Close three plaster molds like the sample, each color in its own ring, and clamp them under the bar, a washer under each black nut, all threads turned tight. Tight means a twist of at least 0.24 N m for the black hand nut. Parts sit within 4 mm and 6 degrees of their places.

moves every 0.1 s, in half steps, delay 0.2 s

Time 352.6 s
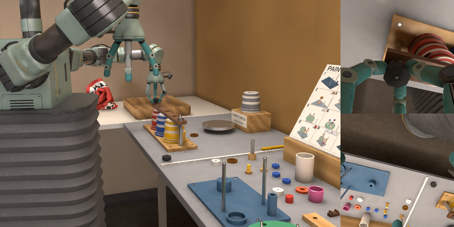C512 R472523506500600500497500600142t500418647i571541647m429541647e464483439 L482578713500600500589500454027t500521646i517487646m479493646e415520689

Lt500502500i502500500m498499500
L497494496t500503500i503499500m498497500
L499494497t500506500i507498500m496495500
L499492497t500508500i508498500m496493500
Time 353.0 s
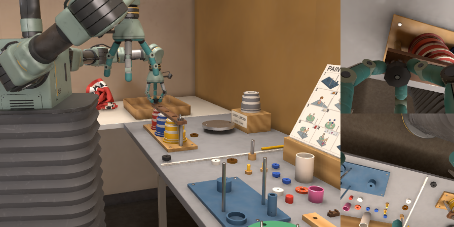C512 R472523506500600500497500600142t500418647i571541647m429541647e464483439 L482578713500600500588500453033t500524646i518485647m476493646e415520689

L499488497t500505500i506499500m498494500
L497480496
L497468496i502501500
L497456496
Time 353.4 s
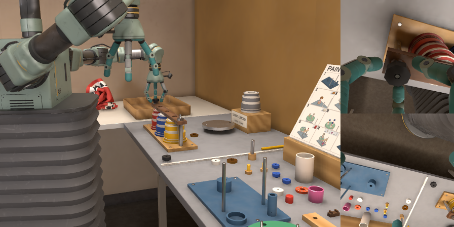C512 R472523506500600500497500600142t500418647i571541647m429541647e464483439 L482578713500600500588500453046t500531646i526484647m473486646e415520689

L496448498
L496446498t500501501
L498456499
L499466497501500498500
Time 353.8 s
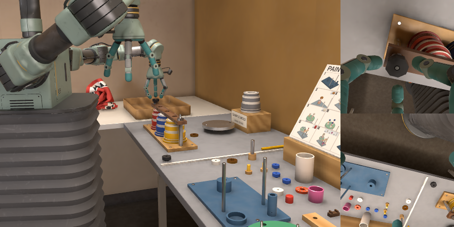C512 R472523506500600500497500600142t500418647i571541647m429541647e464483439 L482572713500600500588500453046t500531646i527484647m473485646e415518689

hold
hold
hold
hold
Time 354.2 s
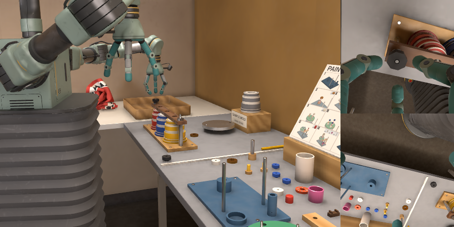C512 R472523506500600500497500600142t500418647i571541647m429541647e464483439 L482567713500600500588500453047t500532647i527484647m473485646e415517689

L499498477500498500500m500499500
L502500454500494500500
L506502417500490500500
L509504389500486500500
L512506359500482500500
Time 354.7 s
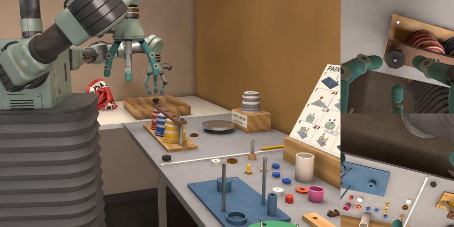C512 R472523506500600500497500600142t500418647i571541647m429541647e464483439 L482567711500600500588500453047t500532647i527484647m473484646e415517689

L515506340500478500500
L514508329500476500500
L515508322499476502500
L515508322497476501500
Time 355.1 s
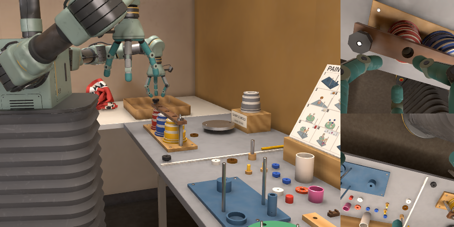C512 R472523506500600500497500600142t500418647i571541647m429541647e464483439 L484568693500600501592500461047t500532647i527484647m473484646e413518690

L516508321497476501500
L515508322498476499500
L514508320498476499500
L513510321500476500500
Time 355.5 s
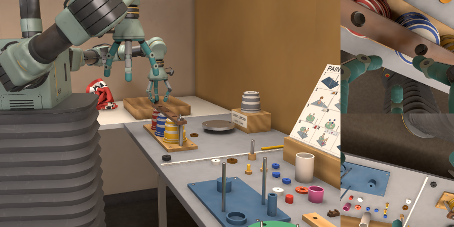C512 R472523506500600500497500600142t500418647i571541647m429541647e464483439 L487570667500600501596500472047t500532647i527484647m473484646e420520688

L516508321500476500500
L515510322500476500500
L515510322498476499500
L515512322498476499500
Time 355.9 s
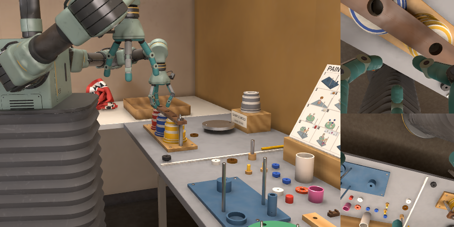C512 R472523506500600500497500600142t500418647i571541647m429541647e464483439 L489572641500600501599500484047t500532647i527484647m473484646e434524682

L514514324498476499500
L513524330498478499500
L512538341500480500500
L512558359500482500500
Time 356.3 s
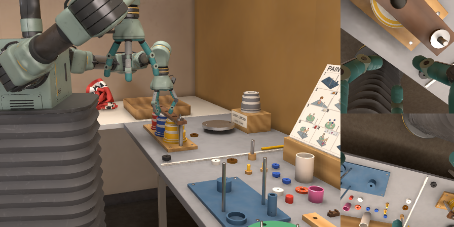C512 R472523506500600500497500600142t500418647i571541647m429541647e464483439 L492574615500600501600500496047t500532647i527484647m473484646e451529670

L508574378500484500500e563550407
L508588404498486499500
L505594428498490499500
L502592454e508552464
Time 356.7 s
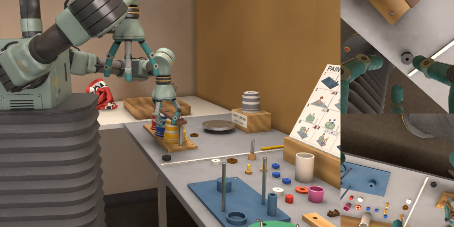C512 R472523506500600500497500600142t500418647i571541647m429541647e464483439 L494581593500600501600500506047t500532647i527484647m473484646e465536654

L500584470498496499500e502540474
L500566484
L498550492
L497530496
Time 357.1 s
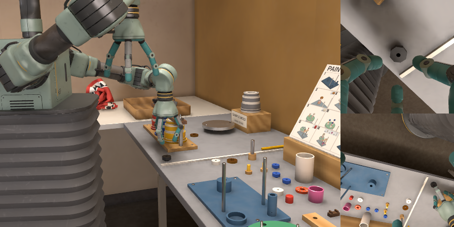C512 R472523506500600500497500600142t500418647i571541647m429541647e464483439 L495595583500600500599500511047t500532647i527484647m473484646e468543647

hold
hold
hold
hold
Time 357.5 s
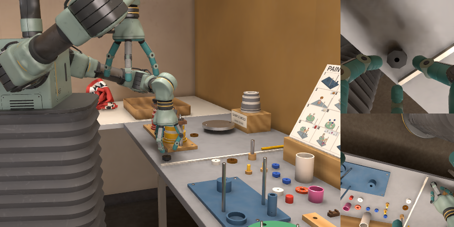C512 R472523506500600500497500600142t500418647i571541647m429541647e464483439 L495602582500600500599500511047t500532647i527484647m473484646e467546646

hold
hold
L498500504
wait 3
L499498502
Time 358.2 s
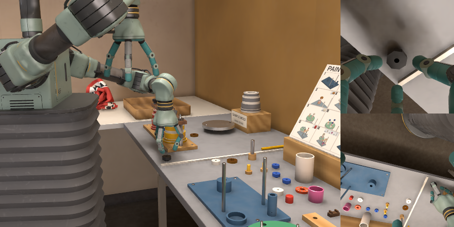C512 R472523506500600500497500600142t500418647i571541647m429541647e464483439 L495602582500600500599500511047t500532647i527484647m473484646e467547647

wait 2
L499508502
L498518504
L498530504
L496536503
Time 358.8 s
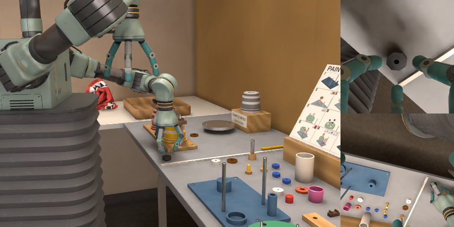C512 R472523506500600500497500600142t500418647i571541647m429541647e464483439 L495603583500600500599500511047t500532647i527484647m473484646e467547647

L497536501
L497534501
L497526501
L497520501
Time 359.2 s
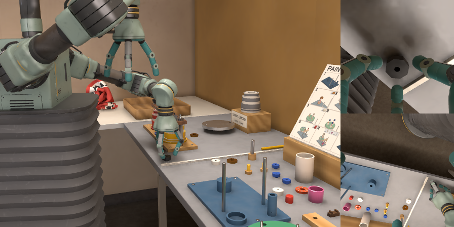C512 R472523506500600500497500600142t500418647i571541647m429541647e464483439 L495608583500600500599500511047t500532647i527484647m473484646e465550647

hold
hold
hold
hold
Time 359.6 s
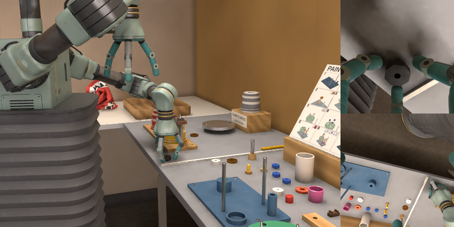C512 R472523506500600500497500600142t500418647i571541647m429541647e464483439 L495611583500600500599500511047t500532647i527484647m473484646e465552646

hold
Lt500494500i495502500m504502500
hold
Lt500494500i495503500m504502500
Lt500494500i495503500m504503500
Lt500494500i495503500m504503500
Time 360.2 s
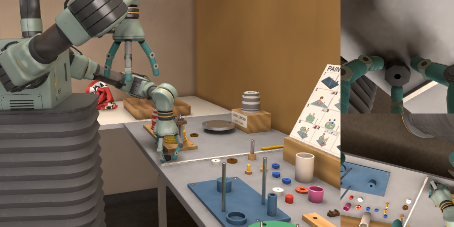C512 R472523506500600500497500600142t500418647i571541647m429541647e464483439 L495611583500600500599500511040t500528647i524486647m475485646e465552646

Lt500494500i495503500
Lt500498499i498501499m501501500
Lt500494497i493504496m506504497
Lt500490495i488508493m512507494
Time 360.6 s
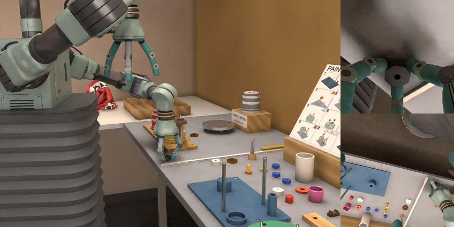C512 R472523506500600500497500600142t500418647i571541647m429541647e464483439 L495611583500600500599500511032t500522648i520488647m478487647e465552646

Lt500488495i486509493m514508493
hold
hold
L498486499
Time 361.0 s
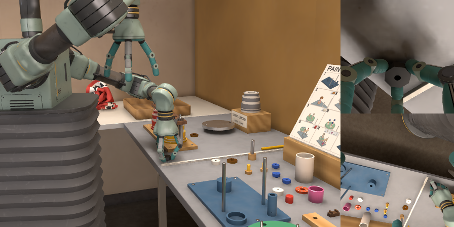C512 R472523506500600500497500600142t500418647i571541647m429541647e464483439 L495611583500600500599500511029t500521647i519488646m479488646e465552646

L498472499
L499448502500498500500
L500426504500494500500
L502398508500486500500
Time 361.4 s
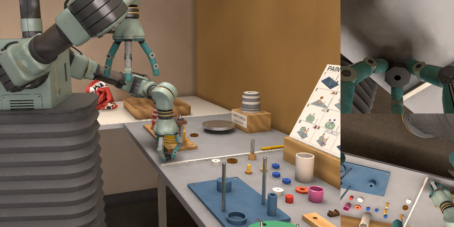C512 R472523506500600500497500600142t500418647i571541647m429541647e464483439 L495610583500600500599500511029t500521647i519489646m479488646e465551646

L504378514502476501500
L510364524500454500500
L515362535500434500500
L519378546500414500500
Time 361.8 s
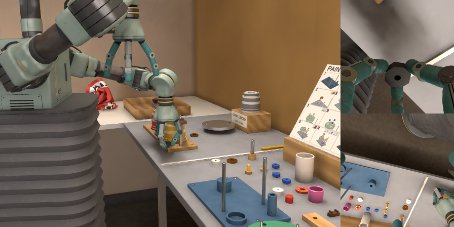C512 R472523506500600500497500600142t500418647i571541647m429541647e464483439 L496596584500600500598500518029t500521647i519489646m479488646e467544648

L522398552500404500500e496444525
L525422556500396500500e491458525
L525442559500392500500e488460527
L527458560500390500500e486472526
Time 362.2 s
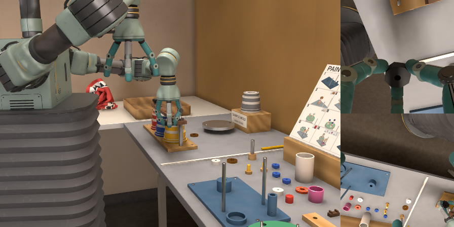C512 R472523506500600500497500600142t500418647i571541647m429541647e464483439 L499578591500600500582500557029t500521647i519489646m479488646e468534651

L527470560500388500500e483474527
L528476562500386500500e486482522
L528480562500384500500e482484525
L529484565500382500500e484488521
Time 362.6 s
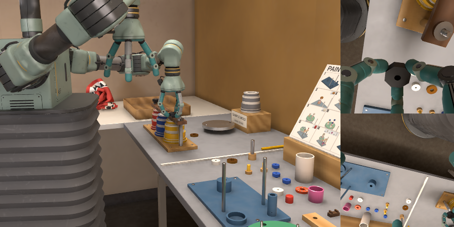C512 R472523506500600500497500600142t500418647i571541647m429541647e464483439 L503572599500600500539500592029t500521647i519489646m479488646e465529656

L529484565500382500500e486492518
L528484562500386500500e486488518
L525486556500394500500e487490516
L520488547501408498500e493492510
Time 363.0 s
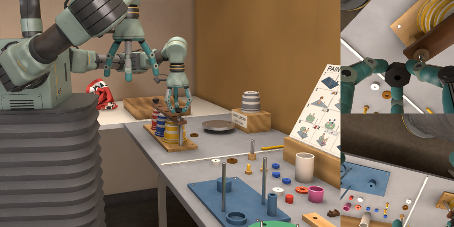C512 R472523506500600500497500600142t500418647i571541647m429541647e464483439 L508570609500600500480500598029t500521647i519489646m479488646e463527660

L517490541501424498500e493486510
L512492529501444498500
L508494523500460500500
L503496511500476500500
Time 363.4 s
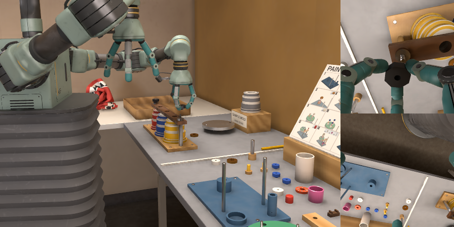C512 R472523506500600500497500600142t500418647i571541647m429541647e464483439 L511568616500600500438500578029t500521647i519489646m479488646e461525662

L502496505
L499496502
hold
hold
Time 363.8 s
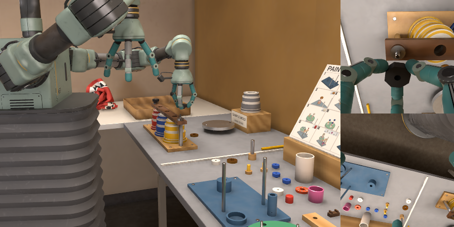C512 R472523506500600500497500600142t500418647i571541647m429541647e464483439 L512568618500600500427500569029t500521647i519489646m479488646e460524663

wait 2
L490508497
L484518496
L480524494
L482526495i488508494m514507494
L487520495
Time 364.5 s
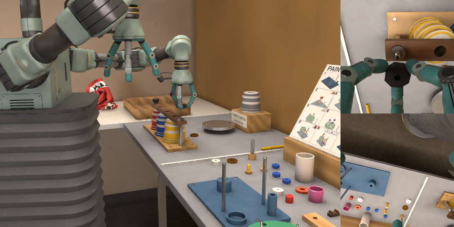C512 R472523506500600500497500600142t500418647i571541647m429541647e464483439 L512569618500600500427500569029t500521647i519489646m479488646e460525663

L492518498
L494514499
L496512498
hold
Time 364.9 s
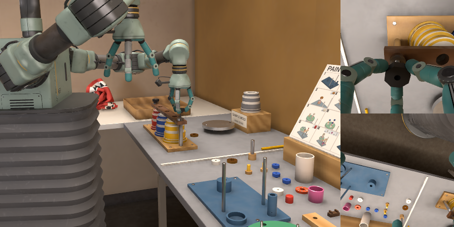C512 R472523506500600500497500600142t500418647i571541647m429541647e464483439 L510573618500600500427500569029t500521647i519489646m479488646e459528664

hold
L498500499
hold
hold
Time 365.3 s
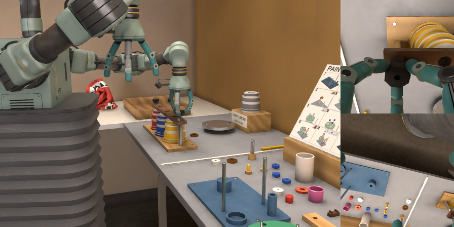C512 R472523506500600500497500600142t500418647i571541647m429541647e464483439 L510574618500600500427500569029t500521647i519489646m479488646e458529664

L498504499
L498510499
L498514499
L498512499
hold
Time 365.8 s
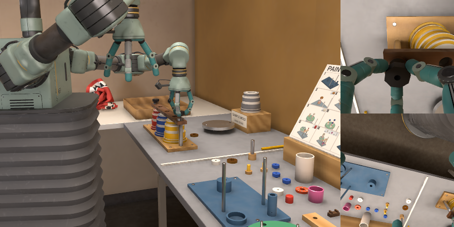C512 R472523506500600500497500600142t500418647i571541647m429541647e464483439 L510576618500600500427500569029t500521647i519489646m479488646e458529664

L498502499
hold
hold
L498500499500518500500t500485493i483509492m517510491
L498500499500536500500i482510492m518511491
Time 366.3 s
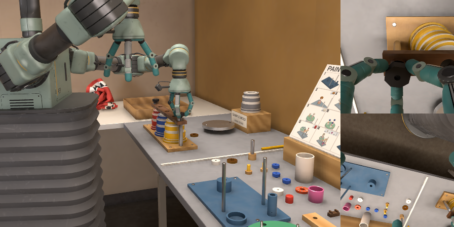C512 R472523506500600500497500600142t500418647i571541647m429541647e464483439 L510577618500600500427500569029t500521647i519489646m480488646e458530664

L500500500500566500500t500484493
L500500500500590500500i483511491
L502500501500616500500
L502500501500634500500
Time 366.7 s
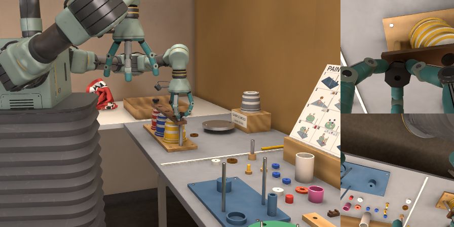C512 R472523506500600500497500600142t500418647i571541647m429541647e464483439 L510577618500600500441500581028t500521646i519489646m479488646e458529664

L502500501500646500500
L500500500500652500500
L500500500500654500500
L501500498500654500500
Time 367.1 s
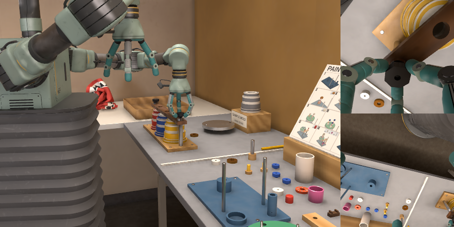C512 R472523506500600500497500600142t500418647i571541647m429541647e464483439 L510577618500600500503500600028t500521646i519489646m480488646e458525665

L499500497500654500500
L499500497500654500500
L499500497500654500500
L499500497500654500500
